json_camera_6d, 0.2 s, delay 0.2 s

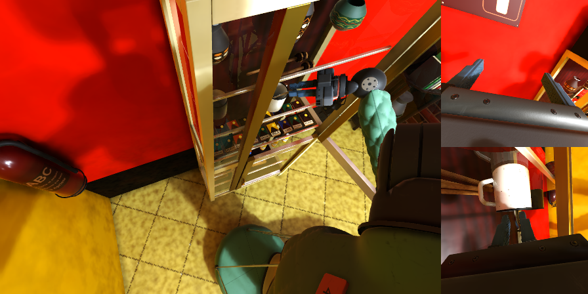R 247 -194 696, -89 -4 46, -20 93 -30, 19. L -515 -3 159, -5 -88 47, 100 -6 -1, 110. Camera 1743, 2 -40 -91
{"right": {"position": [0.247, -0.194, 0.696], "rotation": [0.419, 0.354, 0.836, -0.195, 0.934, -0.298], "gripper": 0.019}, "left": {"position": [-0.515, -0.003, 0.159], "rotation": [-0.035, -0.464, -0.885, 0.998, -0.059, -0.008], "gripper": 0.110}}

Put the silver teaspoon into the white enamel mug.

{"right": {"position": [0.262, -0.183, 0.699], "rotation": [0.382, 0.363, 0.850, -0.208, 0.930, -0.303], "gripper": 0.049}, "left": {"position": [-0.515, -0.003, 0.159], "rotation": [-0.034, -0.464, -0.885, 0.998, -0.059, -0.008], "gripper": 0.110}}
